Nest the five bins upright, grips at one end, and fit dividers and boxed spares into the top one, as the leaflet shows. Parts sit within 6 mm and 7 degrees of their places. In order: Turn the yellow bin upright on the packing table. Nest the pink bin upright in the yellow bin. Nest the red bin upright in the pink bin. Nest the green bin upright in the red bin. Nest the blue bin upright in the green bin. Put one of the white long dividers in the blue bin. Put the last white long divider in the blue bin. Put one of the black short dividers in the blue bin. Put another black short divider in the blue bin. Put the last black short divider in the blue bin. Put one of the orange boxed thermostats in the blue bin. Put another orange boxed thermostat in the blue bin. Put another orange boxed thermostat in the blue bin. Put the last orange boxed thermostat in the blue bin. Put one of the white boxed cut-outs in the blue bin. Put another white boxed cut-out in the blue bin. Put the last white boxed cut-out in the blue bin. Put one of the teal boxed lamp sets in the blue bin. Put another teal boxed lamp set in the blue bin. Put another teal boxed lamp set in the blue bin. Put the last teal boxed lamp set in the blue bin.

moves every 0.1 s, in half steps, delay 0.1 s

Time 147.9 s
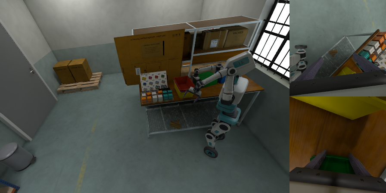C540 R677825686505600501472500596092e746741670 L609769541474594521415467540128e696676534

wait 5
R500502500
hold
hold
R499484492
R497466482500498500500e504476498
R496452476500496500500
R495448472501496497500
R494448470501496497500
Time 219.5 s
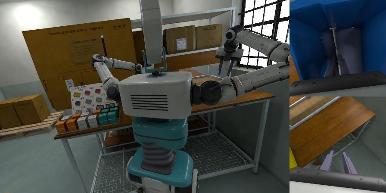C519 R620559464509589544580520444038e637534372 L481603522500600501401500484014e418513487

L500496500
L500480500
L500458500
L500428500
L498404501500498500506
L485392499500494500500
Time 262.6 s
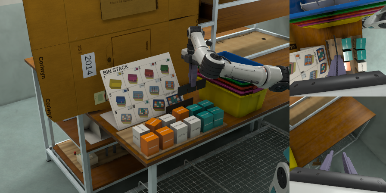C528 R772671712488589544597520487038e828647638 L556700668499600500557501418002e563647594

L542404535500498500500e532406534
L555400547e548390540
L577426567
L597462586
L606486595502498498500
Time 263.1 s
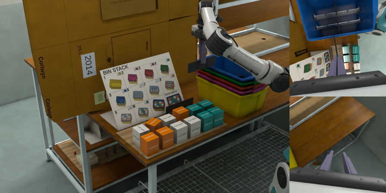C528 R772671712488589544597520486038e828647638 L570676679499600499558500418002e572625607

L608496595e548460586
L606502593e540480589
L598508588e530504592
L566536570502498498500e510524574
L531568548e497528546
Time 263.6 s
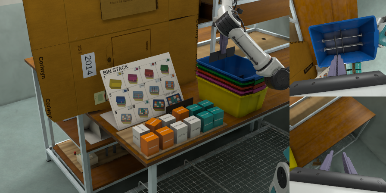C528 R772671712488589544597520487038e828647638 L600675705499600499558500419002e585615633

L504584531e487528525
L490588519
L488572513
L493550509
L496526504
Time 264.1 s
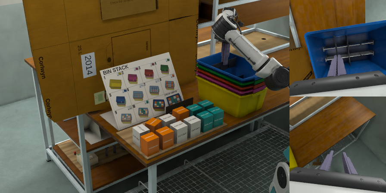C528 R771671712488589544597520487038e828647638 L603696714500600499559500419002e583623642

hold
L498500500
hold
hold
L500508502
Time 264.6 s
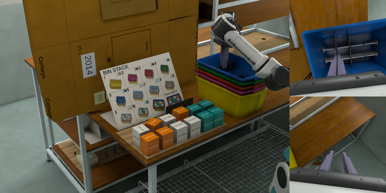C528 R771671712488589544597520487038e828647638 L602699714500600500559500419002e583624642

L500516502
L500522502
L500522500502498498500
L500522500
L500520500500500500500
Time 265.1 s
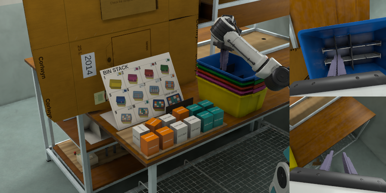C528 R771671712488589544597520487038e828647638 L602704714500600501559500420002e582625643

L500520500
L500520500
L500524500
L500526500
L500526500
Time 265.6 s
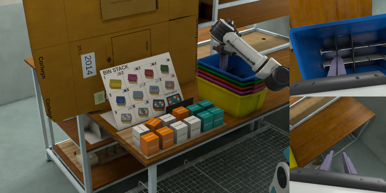C528 R771671712488589544597520487038e828647638 L602710714500600500559500419002e582627644

L500524500
L500516500
hold
hold
L500500500500500500512
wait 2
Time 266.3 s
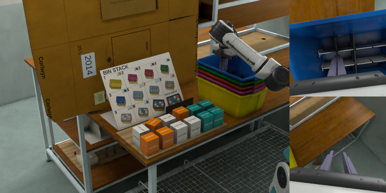C528 R771671712488589544597520487038e828647638 L602715714500600500559500419002e581628645

hold
L500498500
L500480500
L500456500
L502426496
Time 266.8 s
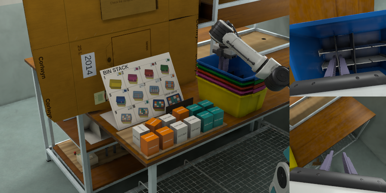C528 R771671712488589544597520487038e828647638 L602713714500600500559500419014e581628644

L503402490500500500506
L488392480
L464400468e491486459
L423438449e464510443
L387480434498502500500
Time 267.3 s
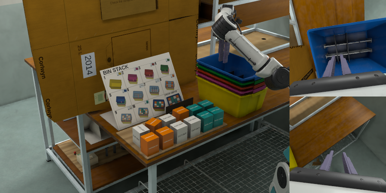C528 R772672712488589544597520487038e828647638 L599687710500600501559501419020e582621636

L369502428
L369510428
L377532431498502502500
L385560436
L402594446
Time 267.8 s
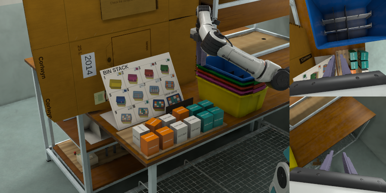C528 R772671712488589544597520487038e828647638 L566687691501600501558500418020e567634617

L421616456498502502500e464610464
L437614467e475610473
L449600472500502504500
L464574480
L477550487
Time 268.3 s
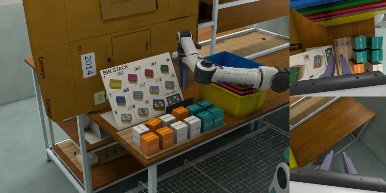C528 R771672712488589544597520487038e828647638 L545714680501600501557500418020e559663607

L489528493498500502500
hold
hold
hold
L498518500
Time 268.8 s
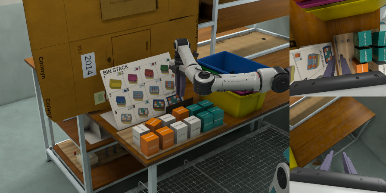C528 R772671712488589544597520487038e828647638 L542721678500600500556500417020e559671607

L498536500
L500548500
L500550500
L500544500
L500536500500500500492
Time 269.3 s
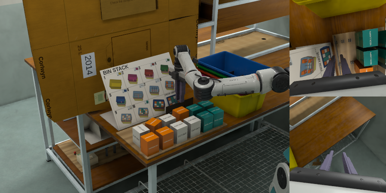C528 R771671712488589544597520487038e828647638 L542731678500600500556500417020e560679607

L500522500
hold
hold
L500498500500500500495
hold
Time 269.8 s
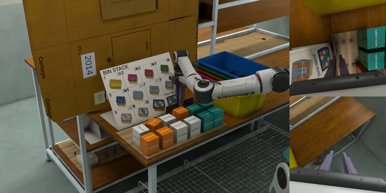C528 R771671712488589544597520487038e828647638 L542736678500600500556500417012e560681606

L500500500500500500497
hold
L500498500
L500480500
L500456500
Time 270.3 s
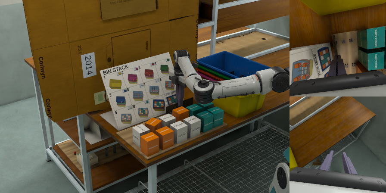C528 R771671712488589544597520487038e828647638 L542735678500600500556500417002e560681606

L500430500
L502410500
L514394504
L528386505500498500500
L543382507e511406505
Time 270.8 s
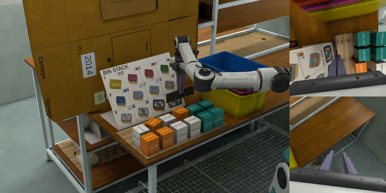C528 R771671712488589544597520487038e828647638 L543715678500600500557500418002e559665607

L555380508e519402508
L563382509e536378506
L569386512e550372506
L591410515500498498500e547402508
L613442519
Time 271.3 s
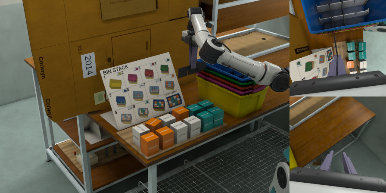C528 R771671712488589544597520487038e828647638 L559682681499600500557500418002e567633609

L626474523
L632492523500498498500
L636500524
L634502524e534466536
L628506521e536470538
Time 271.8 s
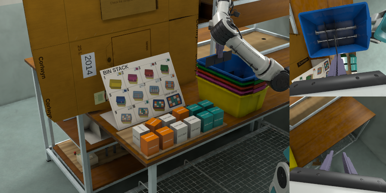C528 R771671712488589544597520486038e828647638 L594674687499600499559500419002e578617615

L617516518e525484543
L582544508502498498500e504504533
L545572495
L521584488
L512584487
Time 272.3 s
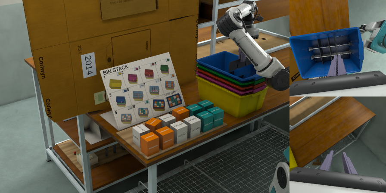C528 R772671712488589544597520487038e828647638 L620683689499600500559500419002e584614624

L507566491
L505544493
L502522496
hold
hold
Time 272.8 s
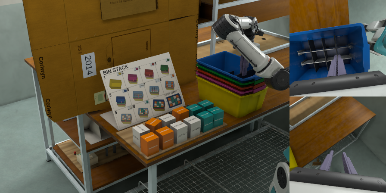C528 R771671712488589544597520487038e828647638 L622699687500600500559500419002e581617626

hold
hold
L498510498500502500500
L498520498
L500524500
L500522500
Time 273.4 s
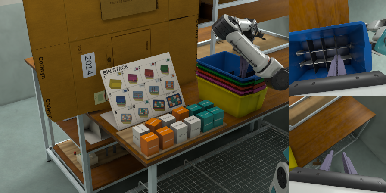C528 R771671712488589544597520487038e828647638 L622702687500600500559500419002e581617626

L500522500500500498500
L500522500
L500522500
L500522498
L500524498
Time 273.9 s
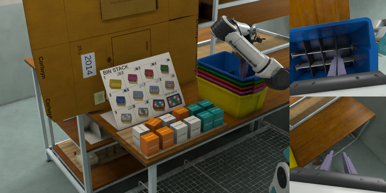C528 R771671712488589544597520487038e828647638 L622708687500600500559500419002e580619628

L500526500
L500526500
L500524500
L500514500
L500512500
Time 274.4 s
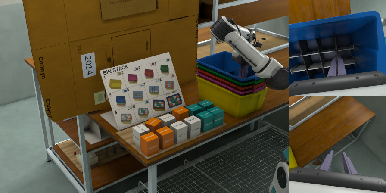C528 R772671712488589544597520487038e828647638 L622713687500600500559500419002e580620630

hold
hold
L500490500
L500468500
L500448500
L500444500
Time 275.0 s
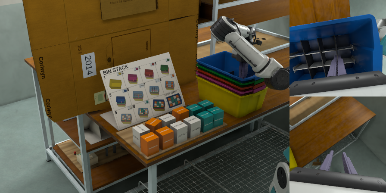C528 R771671713488589544597520487038e828647638 L622709687501600500559500419002e580620628

L500450502
L500462502
L502480500
hold
L500498500
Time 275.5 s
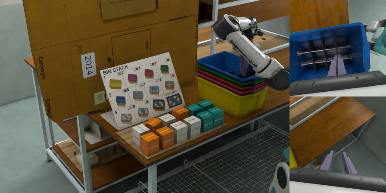C528 R771671712488589544597520487038e828647638 L622699687500600500559500419002e581617625

hold
L500502500
L500510500500500502500
L500520502498500502500
L500522502
L498522500
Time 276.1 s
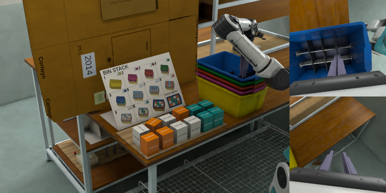C528 R772671712488589544597520487038e828647638 L622702687500600499559499419002e581617626

L498520500
L500520500
L500520500
L500520500
L500520498
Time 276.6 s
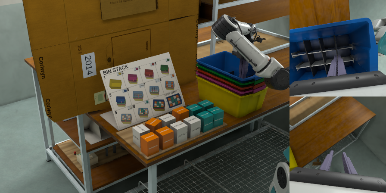C528 R771671712488589544597520487038e828647638 L622707687500600499559500419002e581618628

L500520500
L500522500
L500524500
L500524500
L500522500
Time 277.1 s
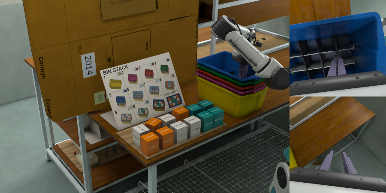C528 R771671712488589544597520487038e828647638 L622713687500600499559500419002e581619630

L500520498
hold
hold
hold
L500494500e496504500
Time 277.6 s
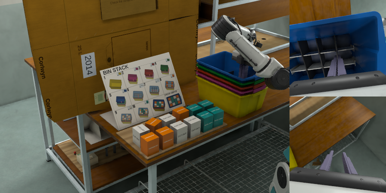C528 R772671712488589544597520487038e828647638 L622714687499600500559500419002e581619631

L500468500e497498490
L500446500e502490482
L500442498e504488482
L500450500e504490486
L500462502
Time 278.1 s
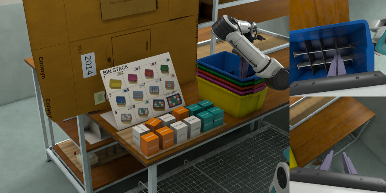C528 R772671712488589544597520487038e828647638 L622703687500600499559500419002e580618627

L500478500500500500500
hold
L500500500
hold
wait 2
L500512500500502502500
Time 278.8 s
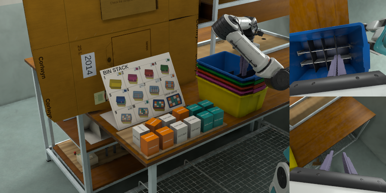C528 R771671712488589544597520487038e828647638 L622699687500600500559500419002e581617626

L500522500498502504500
L500524502
L500522502
L500522500
L500522500
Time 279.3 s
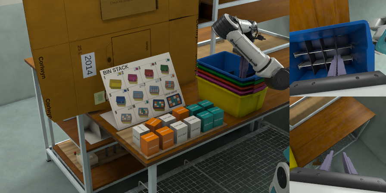C528 R771671712488589544597520487038e828647638 L622704687498600498558500418002e582617628

L500522500
L500522500
L500524500
L500526500
L500526500
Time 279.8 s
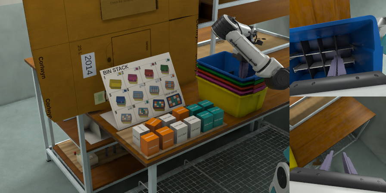C528 R771671712488589544597520487038e828647638 L622711687498600498558500418002e581619631

L500524500
L500516498500498500500
L500514496
L500516496
hold
L498518498
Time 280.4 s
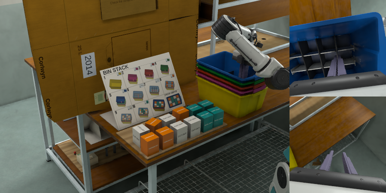C528 R772671712488589544597520487038e828647638 L622714687498600500558501419002e581619632

hold
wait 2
L500510498500500500500
L500504500500500500512
L500502502
L500502502500500500500
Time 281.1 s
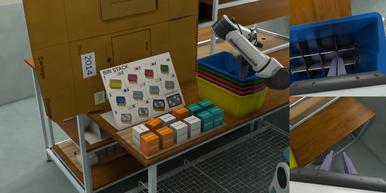C528 R772671712488589544597520487038e828647638 L622714687498600500558501419002e581619631

L500502500
hold
hold
L500496500
L500482500
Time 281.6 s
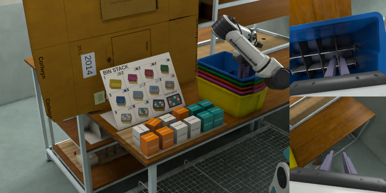C528 R771671712488589544597520487038e828647638 L622714687498600500558501419014e581619631

L500464502
L487448509
L471436521
L452430535
L436430545
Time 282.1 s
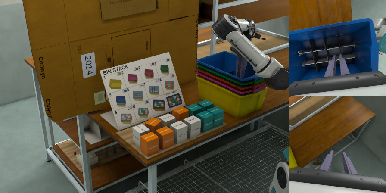C528 R771671712488589544597520487038e828647638 L618700691498600500558501419014e581618628

L436438545
L445450540
L460462530
L476476519
L487488509
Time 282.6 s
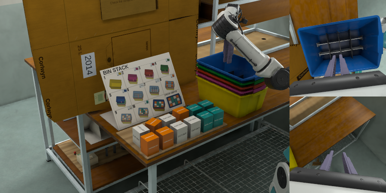C528 R771671712488589544597520487038e828647638 L603686701499600500558500419014e582618629

hold
hold
hold
L487500488500494500540
L471500474500486500540
L451500458502476500540
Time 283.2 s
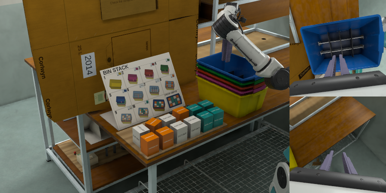C528 R772671713488589544597520487038e828647638 L601685701498600500560501420014e581618629

L432502444502466500540
L416500430500456498540
L401500418498450500519e453558418
L396502411498448500500e455570418
L396502411500448500500e465572421
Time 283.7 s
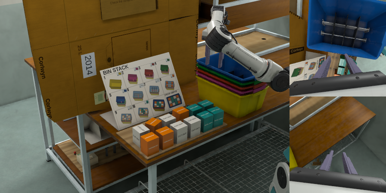C528 R772671712488589544597520487038e828647638 L581685684499600501584501445066e570628610

L399500414498448502500e480558431
L403500416496450502500e497532437
L399502414496450502500e526476431
L392502409498446502500e540450430
L390510405500442502500e531470443
